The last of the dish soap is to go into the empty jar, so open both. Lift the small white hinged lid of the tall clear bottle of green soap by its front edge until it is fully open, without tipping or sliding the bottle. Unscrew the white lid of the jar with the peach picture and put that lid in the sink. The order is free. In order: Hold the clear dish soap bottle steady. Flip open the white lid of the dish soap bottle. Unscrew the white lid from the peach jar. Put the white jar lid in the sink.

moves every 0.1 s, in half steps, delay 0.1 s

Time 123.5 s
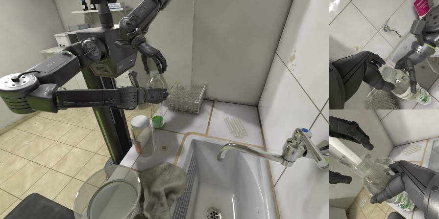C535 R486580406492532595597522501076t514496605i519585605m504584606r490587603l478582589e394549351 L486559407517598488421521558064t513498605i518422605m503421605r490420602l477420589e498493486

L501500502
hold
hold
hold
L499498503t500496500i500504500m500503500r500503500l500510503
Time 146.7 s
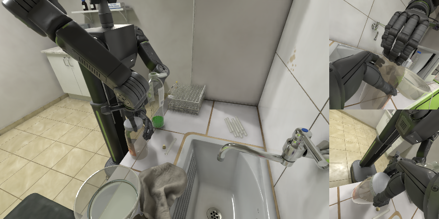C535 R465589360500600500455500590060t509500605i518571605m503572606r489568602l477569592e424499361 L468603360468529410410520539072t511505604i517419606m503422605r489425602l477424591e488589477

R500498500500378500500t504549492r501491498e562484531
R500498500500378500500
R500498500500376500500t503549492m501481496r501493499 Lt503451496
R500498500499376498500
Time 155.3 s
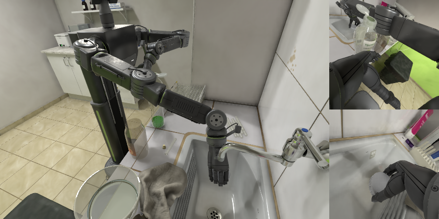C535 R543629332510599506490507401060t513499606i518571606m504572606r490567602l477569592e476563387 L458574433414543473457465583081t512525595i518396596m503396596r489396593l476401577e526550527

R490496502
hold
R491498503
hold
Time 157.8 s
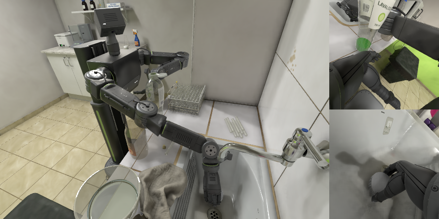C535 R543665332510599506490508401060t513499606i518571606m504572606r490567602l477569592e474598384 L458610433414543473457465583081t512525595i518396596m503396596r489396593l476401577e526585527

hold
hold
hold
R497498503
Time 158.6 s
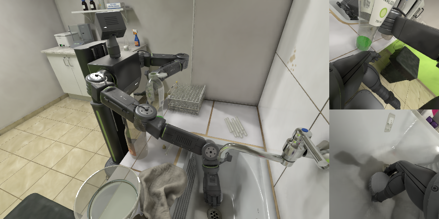C535 R543667332510599507490508401060t513499605i518572606m504572606r490567602l477569592e473600383 L458612433414543473457465583081t512525595i518396596m503396596r489396593l476401577e526587527

Rt500499500i500501500m501501500r500501500l500502500
Rt500499500i500502500m500502500r500502500l500503500
Rt500499500i500502500m500502500r500503500l500503500
Rt500493498i500510500m500511500r500511500l500507499
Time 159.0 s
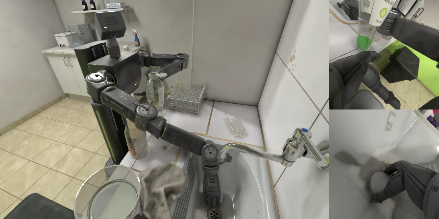C535 R543668332510599507490508401066t513496605i518574606m504574606r489568603l477571592e474601384 L458612433414543473457465583081t512525595i518396596m503396596r489396593l476401577e526587527

Rt499492497i500511500m500512500r500515500l500511496
Rt499492497i500509499r500514499l500510496
Rt499492496m500504499r500509499l499508496
Rt499492497
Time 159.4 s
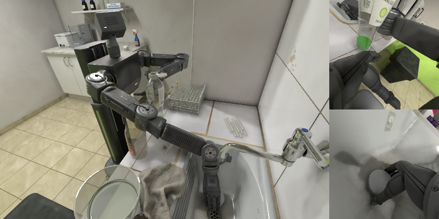C535 R542668332510599507489508401081t513492604i518586605m504586606r489583603l477582589e474601384 L457612433414543473457465583081t512525595i518396596m503396596r489396593l476401577e526587527

R496492506t500491497e498498501 L499494503
R496484506t500491497l500500501e500488500 L499484503e500484500
R496470506e501474502 L499470503e500472500
R496456506t501493497l501500500e499460498 L497458503e500460500
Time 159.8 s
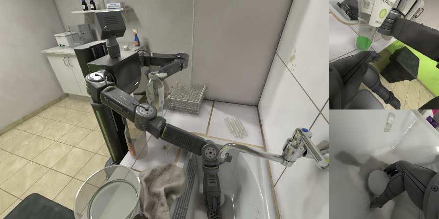C535 R542667332510599507490508401081t512487602i518587605m504587605r489587602l476586587e473600384 L458611433414543473457465583081t512525595i518396596m503396596r489396593l476401577e526586527

R496442506t501499499l500501500e494450489 L497446503e500448500
R495438504t500506502e491446486 L496440501e500444500
R494444502t500508504e495452493 L498446501e500448500
R494452502t500508504e501456502 L498454501e500454500
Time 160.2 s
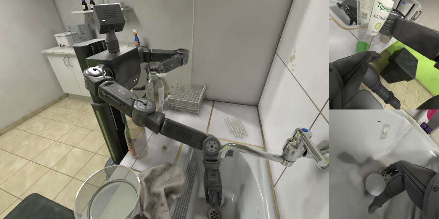C535 R543658332510599506490507401081t513483600i518587605m504587605r489587602l477586587e472592382 L458602433414543473457466583081t512525595i518396596m503396596r489396593l476401577e526577527

R494452502t500506502e501456504 L499456503e501456502
R497450503t500503501e501454504 L499452503e500454500
R497452503e501458504 L496456501e500456500
R495458504e502462506 L496460501e500460500
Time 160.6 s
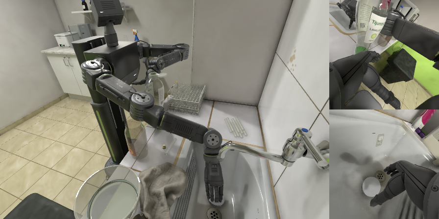C535 R543650332510599507490508401081t513492604i518587605m504587605r489587602l477586587e472583381 L458594433414543473457465583081t512525595i518396596m503396596r489396593l476401577e526569527

R494458502e503460508 L498460501e500460500
R495456504e503458508 L499458503e499458503
R497452503e505456507 L499454503e499454503
R495456504e505460507 L497458503e501458502
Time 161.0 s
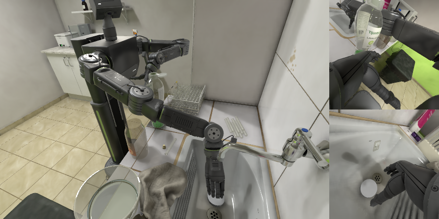C535 R543642332510599507490508401081t513492604i518587605m504587605r489587602l477586587e472576381 L458587433414543473457465583081t512525595i518396596m503396596r489396593l476401577e526562527

R495454504e502458506 L496458501e500458500
R495452504e502456506 L498454501e500454500
R496450501e502454506 L498452501e500452500
R494454502e504458505 L499456503e501456502
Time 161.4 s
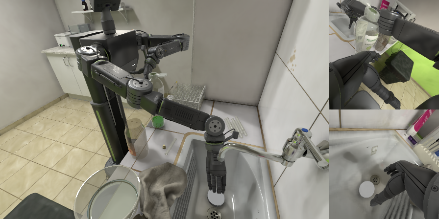C535 R543634332510599507490508401081t513492604i518587605m504587605r489587602l477586587e472568381 L457579433414543473457465583081t512525595i518396596m503396596r489396593l476401577e526554527

R495454504e502458506 L497458503e501458502
R495456504e506458511 L497458503e499458503
R495462504e513462523 L496464501e498462501
R495474504e513474525 L498478501e498474501
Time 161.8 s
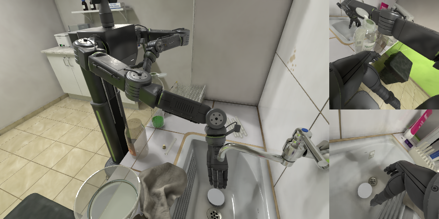C535 R543627332510599507490508401081t513492604i518587605m504587605r489587602l477586587e472560381 L458571433414543473457465583081t512525595i518396596m503396596r489396593l476401577e526546527

Re511488517
hold
hold
hold
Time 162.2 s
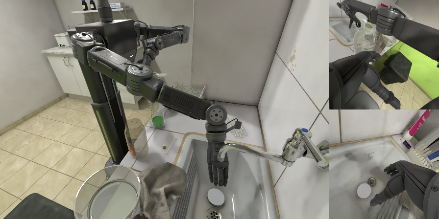C535 R542624332510599507490508401081t513492604i518587605m504587605r489587602l477586587e473557384 L458569433414543473457465583081t512525595i518396596m503396596r489396593l476401577e526543527

hold
R495496504
L497498503
hold
hold
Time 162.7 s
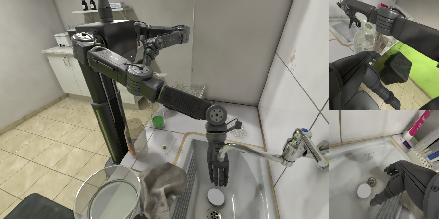C535 R543624332510599507490508401081t513492604i518587605m504587605r489587602l477586587e474557384 L458568433414543473457465583081t512525595i518396596m503396596r489396593l476401577e526543527

hold
hold
hold
hold
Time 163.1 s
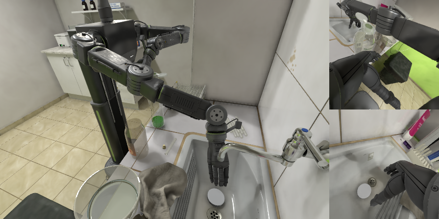C535 R543624332510599507490508401081t513492604i518587605m504587605r489587602l477586587e474557384 L458568433414543473457465583081t512525595i518396596m503396596r489396593l476401577e526543527

hold
hold
hold
hold
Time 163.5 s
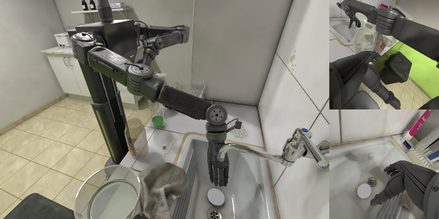C535 R543624332510599507490508401081t513492604i518587605m504587605r489587602l477586587e474557384 L458568433414543473457465583081t512525595i518396596m503396596r489396593l476401577e526543527

done
